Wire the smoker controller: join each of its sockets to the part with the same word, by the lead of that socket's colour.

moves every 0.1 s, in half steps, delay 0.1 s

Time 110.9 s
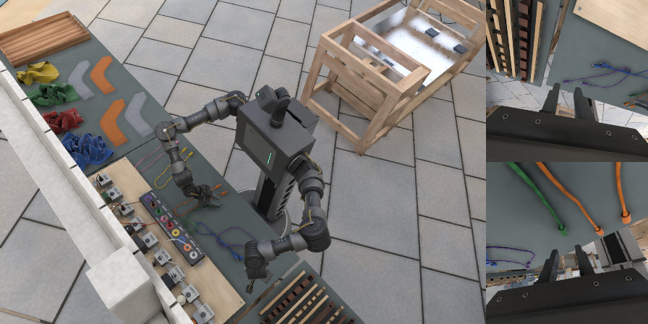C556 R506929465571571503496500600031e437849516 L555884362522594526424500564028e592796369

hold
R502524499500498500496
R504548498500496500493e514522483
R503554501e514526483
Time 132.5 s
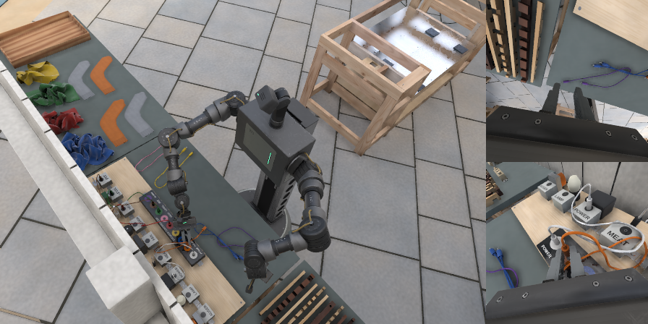C556 R470922401515561423402500480013e441855510 L555884362522594526424500565028e592796369

R502512499
R502510499
R498510501
R498510501
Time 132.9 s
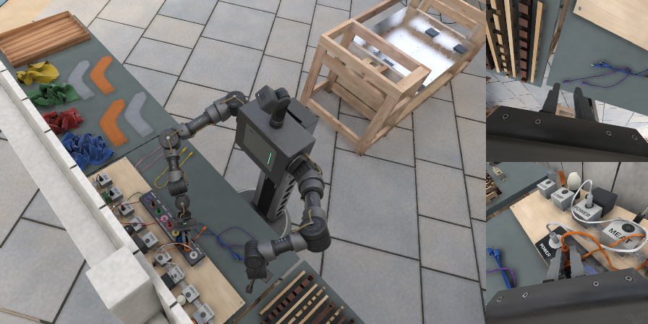C556 R470924401515561423402500481013e442857511 L555884362522594526424500565028e592796369

R499512503
R501508502500500500500
hold
hold
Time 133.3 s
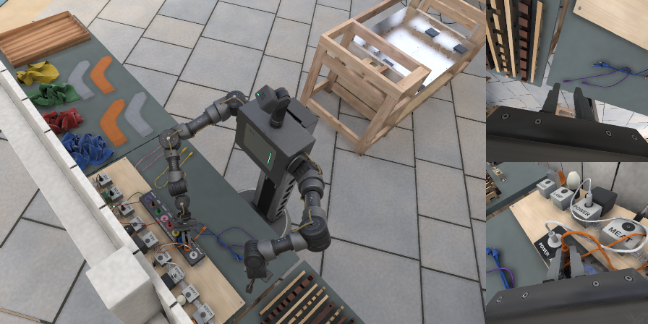C556 R470925401515561422402500481013e442858511 L555884362522594526424500565028e592796369

hold
R500514500
R501522502504500500500
R501528502
R501530502505500502500
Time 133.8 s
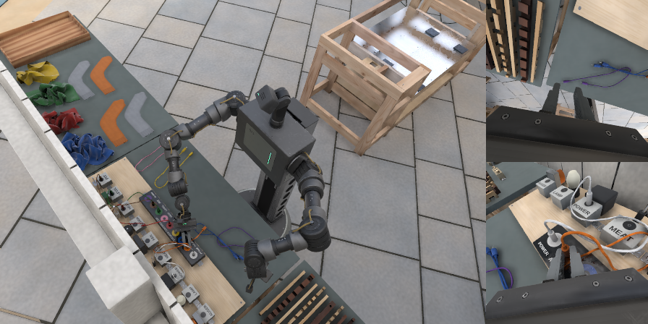C556 R470926401515561422402500481013e442859511 L555884362522594526424500565028e592796369

R501534502
R499534503
R499530503
R499528503
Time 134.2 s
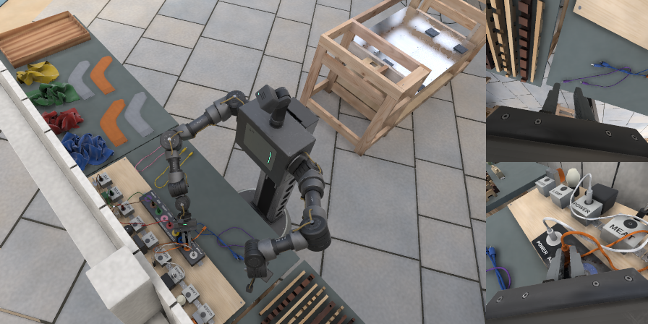C556 R470928401515560422402499481013e443860510 L555884362522594526424500565028e592796369

R499518503
R501508502504500500500
R501502502502498499500
R500500500e500488496
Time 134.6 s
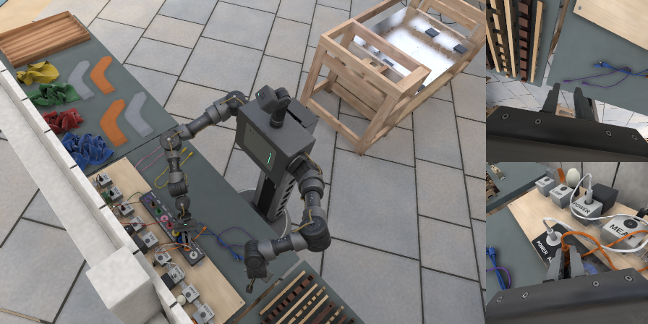C556 R470928401515560422402499481013e442860511 L555884362522594526424500565028e592796369

Re502490495
hold
hold
hold
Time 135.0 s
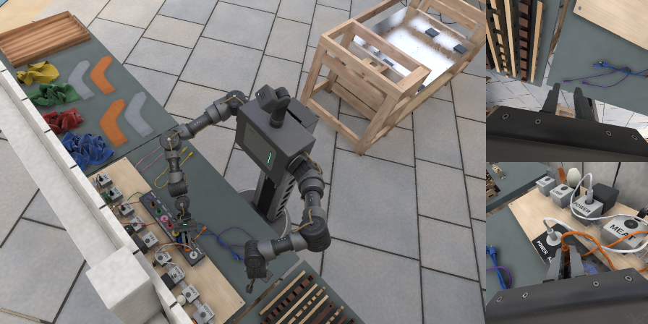C556 R470928401516561422402500480013e443859510 L555884362522594526424500565028e592795369

hold
R500498500
R500496500
hold
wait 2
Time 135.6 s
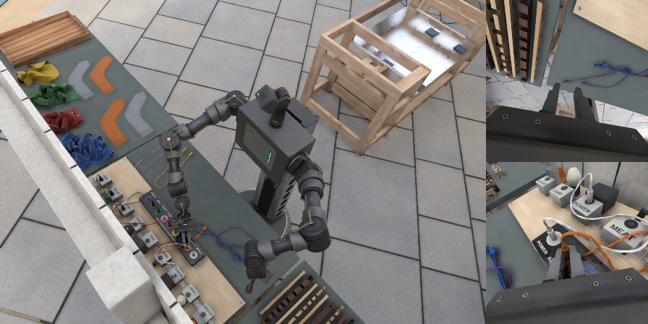C556 R470928401516561422402500480013e442859510 L555884362522594526424500565028e592795369

R501496502500502500515
hold
R501496502500500500500
hold
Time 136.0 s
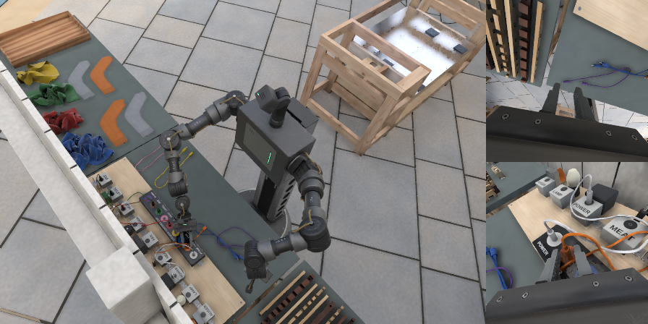C556 R470927401515561422402500481027e442858510 L555884362522594526424500565028e592795369

R498502501
hold
hold
hold
R498482516 L486502517500500500503
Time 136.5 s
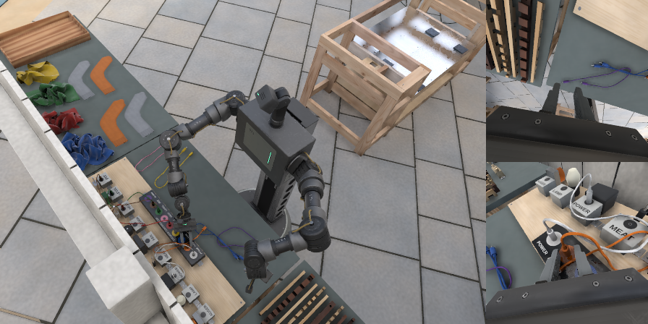C556 R470927401515561422402500480027e442858510 L555884362522594526424500565028e592795369

R494462533 L466506536
R490432548502494499500 L443512561500498500500
R490408559506488498500 L425516580500496500500
R488386564512478497500 L412518594500494500500e439512509
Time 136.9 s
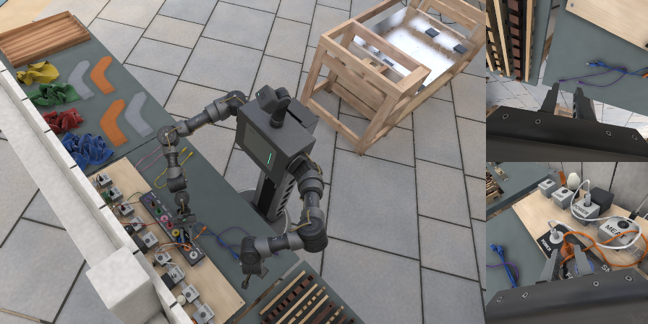C556 R469921406516561423402500479028e438854515 L549885368522594526423500564031e588796369

R487382571518472497500 L404520602501494502500e426514514
R471398591530476498500 L398522607501494502500e417516520
R456428617540488498500 L399524609501492502500e411522525
R444456633551502498500 L397524609500492500500
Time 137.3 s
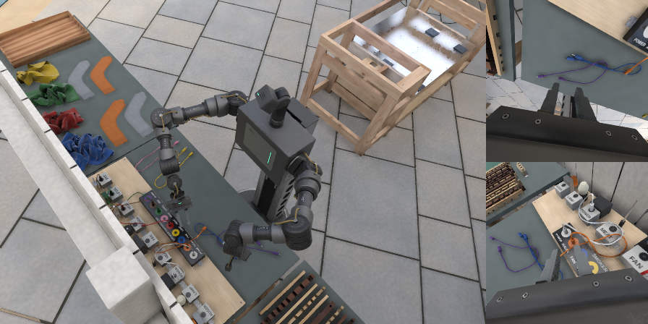C556 R466899421528569433406505465028e431833525 L531889387521594527421500561031e574799372

R440474639556510498500e498408542 L397524609500490500500
R440484639560518498500e504418531 L396526608501490502500
R439488637562526497500e508426525 L398532607501492502500
R442490634562534497500 L404548600501492502500
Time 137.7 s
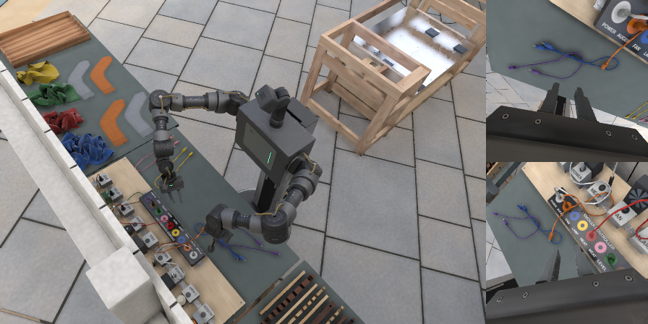C556 R455893447527587460405517474028e430815535 L511894408520594528418501557031e555804379

R443488631558538497500 L411568592501492502500
R443488631556544498500 L428596576501492502500
R442486629551550498500 L446616558500494500500
R445486626549554497500e507466525 L468616531498494501500
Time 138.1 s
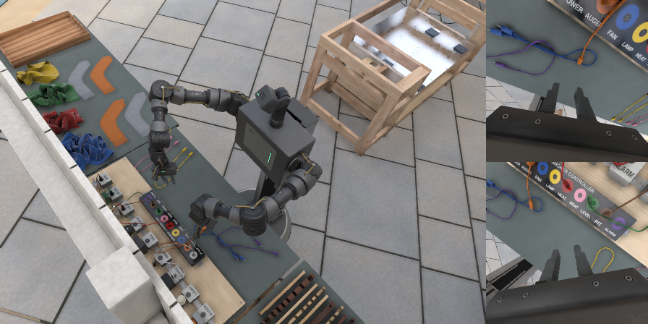C556 R443890472522597489403523506028e431806540 L494907427518594529415500552031e537816390

R448486622544556496500e508462529 L486598513
R447484620540560498500e507466536 L497568499
R448484622535562500500e506470545 L501540497
R447484620531564502500e504480555 L501516497
